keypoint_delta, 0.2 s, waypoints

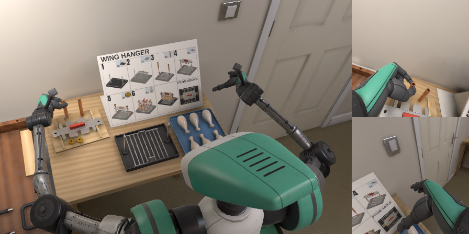R 266 959 1021, -60 65 47, 62 1 79, 96, tips 15 -12 123, 21 106 124, 4 106 125, -13 107 122, -28 104 102. L -358 1038 934, 48 64 59, 77 0 -63, 2, tips 15 -35 124, 16 -58 125, 6 -45 62, -10 -42 56, -22 -41 51. Base. Camera 1166, 6 76 65, 100 -8 0

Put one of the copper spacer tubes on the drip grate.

R500500499i500500500r500500500 L539474479504500496512500491t502489497i502511496m500500500r499500501l500500500 B500500500
